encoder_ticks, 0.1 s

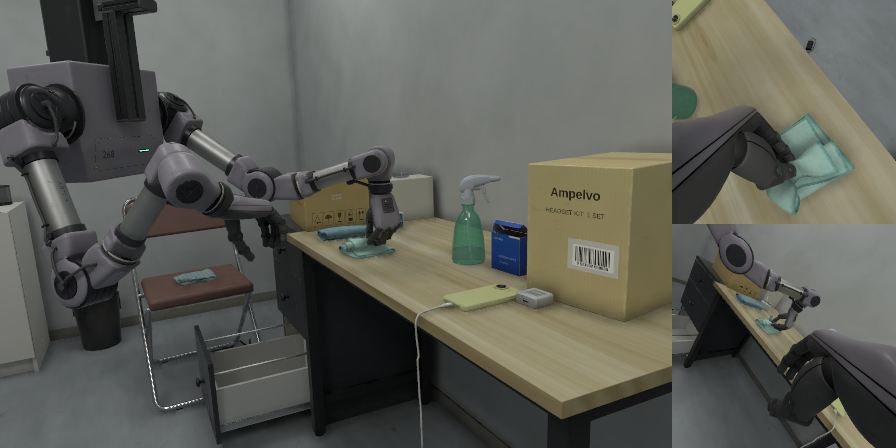R joints 16 7 124 58 -101 -35, 471 -132 876, 12 29 -95, 35 88 31, 36, tips 15 22 124, 23 72 125, 5 72 125, -13 73 122, -34 73 109. L joints 49 1 57 0 -106 -49, 586 315 789, -42 45 -79, -53 58 62, 1, tips 15 -35 125, 21 -50 126, 5 -52 126, -11 -47 122, -28 -49 109. Torso joints 337. Base. Camera 923 -1013 1108, -31 93 -19, 95 30 -6
2233,2129,3462,2710,900,1647,36,15,22,124,23,72,125,5,72,125,-13,73,122,-34,73,109,2600,2063,2691,2050,842,1496,1,15,-35,125,21,-50,126,5,-52,126,-11,-47,122,-28,-49,109,337,0,0,2048

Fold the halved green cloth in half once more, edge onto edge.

2233,2129,3461,2709,900,1647,36,15,21,124,23,72,125,5,73,125,-13,73,122,-33,74,109,2600,2064,2693,2051,842,1495,0,15,-42,122,21,-51,125,5,-55,125,-11,-55,122,-30,-55,110,337,0,0,2048
